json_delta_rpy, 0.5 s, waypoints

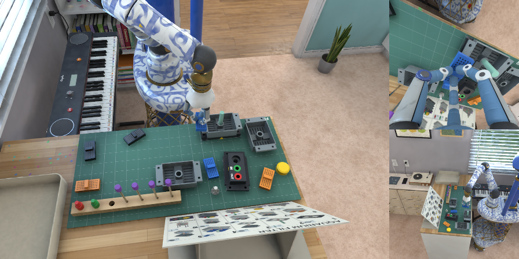R 377 107 137, 1 -1 -100, 10 99 -1, 8, tips 0 -11 145, 11 6 146, -11 5 146. Base. Camera 959 6 873, -59 9 -81, 12 99 2

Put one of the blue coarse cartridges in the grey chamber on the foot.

{"arm": {"position": {"x": -25.9, "y": 42.8, "z": -27.1}, "rotation": {"roll": 0.5, "pitch": 0.4, "yaw": 5.3}, "grip": 0.00, "thumb": {"thumb_x": 0.0, "thumb_y": 13.1, "thumb_z": -7.3}, "index": {"index_x": -20.4, "index_y": -10.0, "index_z": -12.5}, "middle": {"middle_x": 20.2, "middle_y": -9.4, "middle_z": -12.4}}, "base": {"forward": -0.1, "left": 0.2, "turn_left": 0.0}}
